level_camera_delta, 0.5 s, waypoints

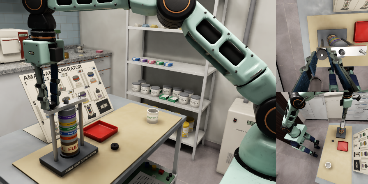R -261 249 596, -1 100 0, 36 1 93, 29. Base. Camera 502, 1 33 94, 100 -4 0

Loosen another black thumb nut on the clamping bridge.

R500500500501362501497 B500500500
